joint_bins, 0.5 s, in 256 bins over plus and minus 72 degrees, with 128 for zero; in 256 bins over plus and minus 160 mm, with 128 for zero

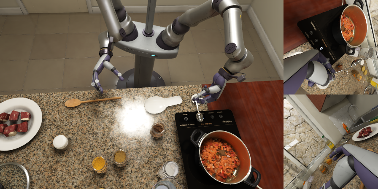R joints -24 24 119 26 -41 45, 605 -72 178, 64 73 -24, 75 -66 0, 95, tips 16 -4 137, 28 107 138, 5 107 138, -17 108 134. L joints 10 20 76 19 54 86, 596 321 192, 52 -82 -21, -21 -37 90, 0, tips 16 -45 136, 23 -58 137, 6 -58 137, -11 -28 71. Camera 1029 120 945, -47 -5 -88, -21 98 6

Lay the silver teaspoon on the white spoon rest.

128 128 128 128 128 128 230 128 128 128 128 128 128 128 128 128 128 128 128 118 139 120 103 140 99 0 128 128 128 128 128 128 128 128 128 128 128 128
